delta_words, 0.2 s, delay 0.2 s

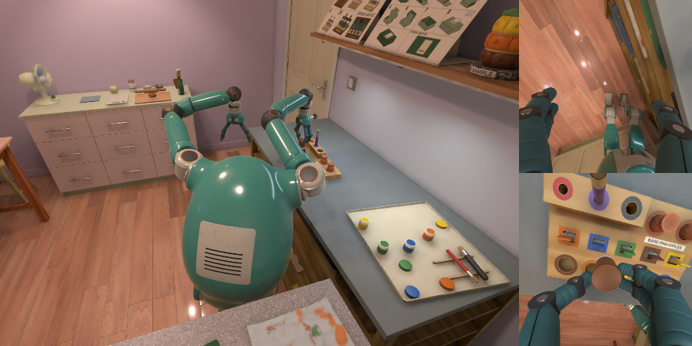R 235 666 1291, 2 100 -5, 50 -5 -86, 32, tips 0 -25 145, 12 24 146, -12 24 146. L -116 647 1261, 0 100 0, 98 0 -21, 126, tips 0 75 145, 12 -74 147, -12 -74 147. Base. Camera 796, 1 56 83, 100 -1 0

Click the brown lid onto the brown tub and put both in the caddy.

R left 53 down 28 away 62 ccw 8 tipleft 1 close 15t500521492i500483494m500483494 L right 0 B500500500
